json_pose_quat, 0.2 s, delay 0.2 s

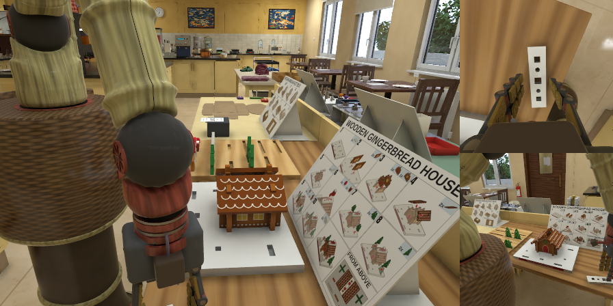R 476 -427 58, 0 1 -100, -88 -48 0, 55. Base. Camera 594 -718 445, -12 93 -35, 99 13 1
{"arm": {"position": [0.476, -0.427, 0.058], "rotation": [0.003, -0.860, 0.510, 0.002], "gripper": 0.055}, "base": [0.000, 0.000, 0.000]}

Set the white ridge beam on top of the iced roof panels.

{"arm": {"position": [0.470, -0.423, 0.024]}}
